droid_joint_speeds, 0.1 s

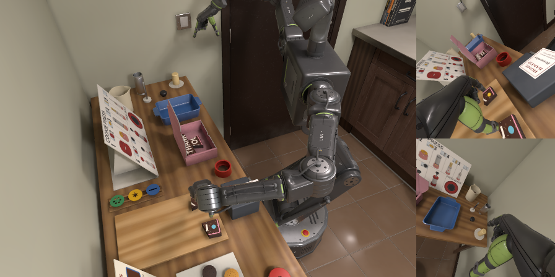R joints 0 115 20 105 106 -66 24, 437 -397 351, 0 0 -100, 100 0 0, 72, tips 15 -12 123, 15 106 124, 6 43 74, -10 40 66, -21 39 60. L joints 87 74 -93 71 131 -78 -85, 453 437 113, 1 -5 -100, -25 97 -5, 52, tips 15 -1 125, 15 -92 125, 6 -43 74, -10 -40 66, -21 -39 59. Torso joints 442. Base. Camera 413 1000 942, 3 -73 -68, -100 1 -6

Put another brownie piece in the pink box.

[0.00, 0.00, 0.00, 0.00, 0.00, 0.00, 0.00, 0.25, 0.000, 0.000, 0.000, 0.000, 0.000, 0.000, 0.000, 0.000, 0.000, 0.000, 0.000, 0.000, 0.000, 0.000, 0.000, -0.27, -0.08, 0.04, -0.67, 0.10, -0.27, -0.60, 0.46, 0.000, 0.000, 0.000, 0.000, 0.000, 0.000, 0.000, 0.000, 0.000, 0.000, 0.000, 0.000, 0.000, 0.000, 0.000, 0.000, 0.000, 0.000, 0.00]
